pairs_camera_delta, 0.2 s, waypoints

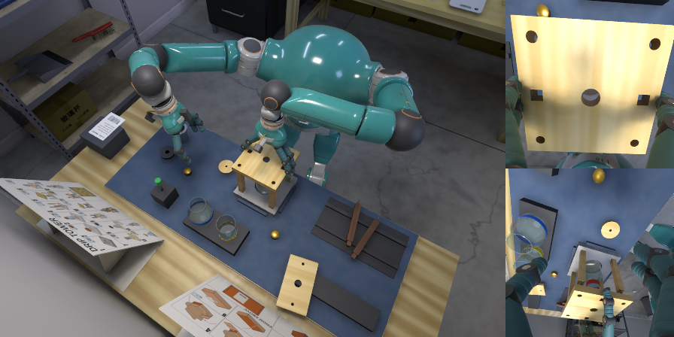R -173 -72 889, 28 54 79, 15 -84 52, 100, tips 0 -59 145, 12 58 147, -12 58 147. L 41 -23 907, -5 63 77, -85 -44 30, 126, tips 0 82 142, 12 -79 144, -12 -79 143. Base. Camera 943, -3 -53 -85

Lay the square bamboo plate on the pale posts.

R: position x=+0 y=+0 z=+0 grip=+1 thumb thumb_x=+0 thumb_y=+0 thumb_z=+0 index index_x=+0 index_y=+0 index_z=+0 middle middle_x=+0 middle_y=+1 middle_z=+0 | L: position x=+0 y=+2 z=+3 rotation rx=-0.3 ry=-0.8 rz=-0.1 thumb thumb_x=+0 thumb_y=-35 thumb_z=+9 index index_x=+0 index_y=+33 index_z=+8 middle middle_x=+0 middle_y=+22 middle_z=+7 | base forward=+0 left=+0 turn_left=+0.0
